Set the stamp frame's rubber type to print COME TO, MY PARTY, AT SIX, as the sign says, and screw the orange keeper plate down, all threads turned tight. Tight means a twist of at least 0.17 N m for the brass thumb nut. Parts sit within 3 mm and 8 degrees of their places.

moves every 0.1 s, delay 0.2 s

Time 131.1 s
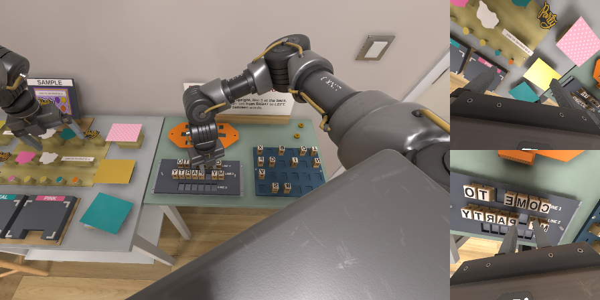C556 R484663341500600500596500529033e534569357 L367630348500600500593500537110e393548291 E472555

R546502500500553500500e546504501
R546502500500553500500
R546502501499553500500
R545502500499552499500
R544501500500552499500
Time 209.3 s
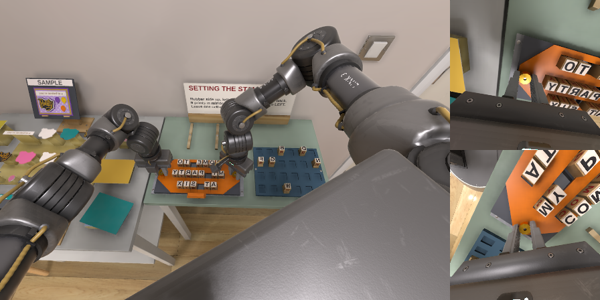C556 R506672339500600500433500574022e551566358 L437672342500600500599500486023e415592288 E472555

R500500500500564500500e505508498 L501500500500564500500
R500500500501563500500 L501500500500563500500
R500500500501563500500 L501500500500563500500
R500500500501563500500 L502500500500563500500
R500500500501563500500e504507498 L502500500500563500500e499487505
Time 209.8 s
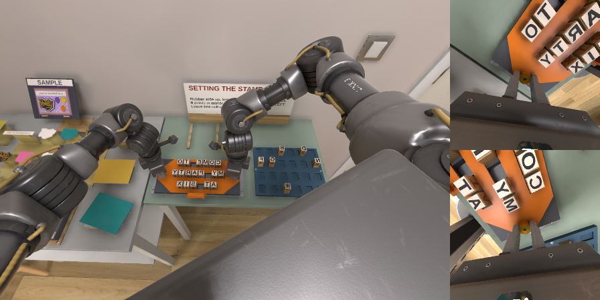C556 R506672339500600500535500594022e555571357 L437672342500600500534500406023e413588289 E472555

R500500500501563500500 L502500500500563500500
R500500500500563500500 L502500500500563500500
R500500500500563500500 L502500499500563500500
R500500500500563500500e502506498 L502500499500563500500
R500500500500563500500 L501500499500563501500
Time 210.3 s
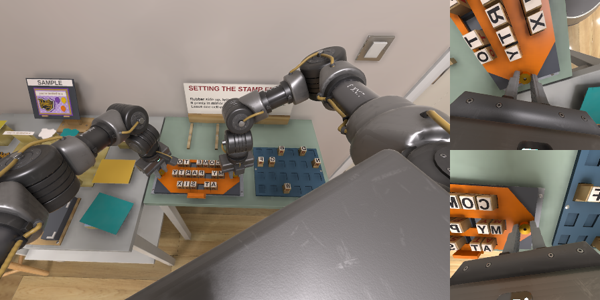C556 R506673339500600500599500513022e557575356 L437672342500600500432500426023e412582291 E472555

R500500500500563500500 L501500499500563501500
R500500500500563500500 L501500499500563501500
R500500500500563500500e501505498 L501500499500563500500
R500500500500563500500e497497501 L501500499500563501500
R500500500500563500500 L501500499500564501500
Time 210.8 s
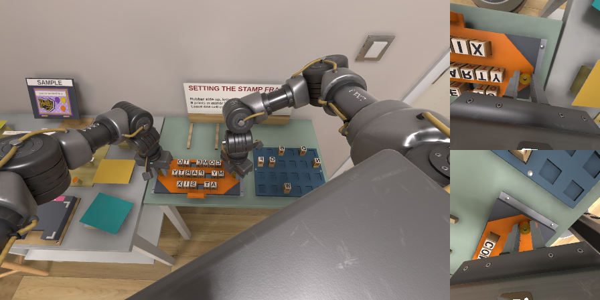C556 R506673339500600500558500419022e559579355 L437672342500600500403500525023e412576293 E472555

R500500500500562500500 L501500499500562500500
R500500500500564500500e499500500 L501500499500563501500
R500500500500564500500e497495502 L501500499500563501500e505488503
R500500500500563500500 L501500499500563500500
R500500500500550500500 L501500499500551500500
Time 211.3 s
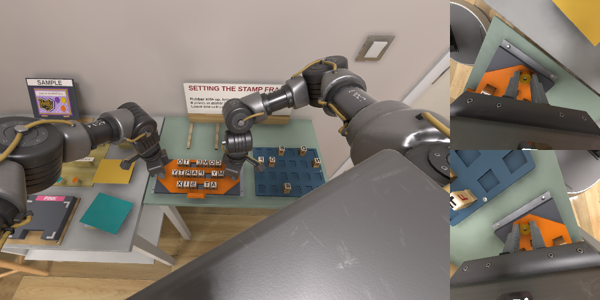C556 R506673339500600500455500411022e559580354 L437672342500600500477500597023e414569296 E472555

R500500500500527500500 L501500500500528500500
R500500500500509500500
hold
hold
R500500500500499500510 L501500500500499500510
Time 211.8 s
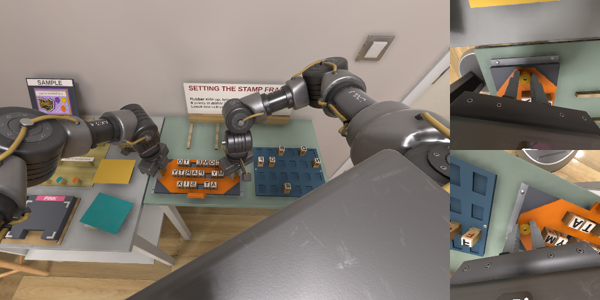C556 R506673339500600500414500449022e560580354 L437672342500600500533500594023e416565297 E472555

L501500500500499500508
hold
hold
R500500499500496500500 L499500500501496500500
R500500499500476500500 L499500500501476500500
